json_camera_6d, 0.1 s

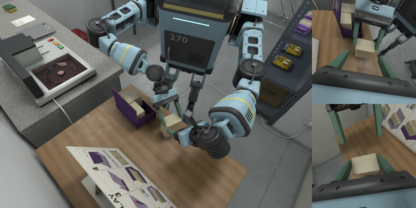R 69 64 768, 34 93 11, -88 36 -31, 74. L 95 91 706, -35 -10 93, 89 -34 30, 88. Base. Camera 1644, 3 -62 -79
{"right": {"position": [0.069, 0.064, 0.768], "rotation": [0.328, -0.011, -0.945, -0.881, 0.358, -0.310], "gripper": 0.074}, "left": {"position": [0.095, 0.091, 0.706], "rotation": [-0.290, -0.935, -0.206, 0.892, -0.342, 0.295], "gripper": 0.088}, "base": [0.000, 0.000, 0.000]}

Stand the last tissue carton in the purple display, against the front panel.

{"right": {"position": [0.068, 0.039, 0.739], "rotation": [0.309, -0.002, -0.951, -0.895, 0.337, -0.292], "gripper": 0.072}, "left": {"position": [0.096, 0.090, 0.706], "rotation": [-0.289, -0.935, -0.204, 0.893, -0.340, 0.296], "gripper": 0.087}, "base": [0.000, 0.000, 0.000]}
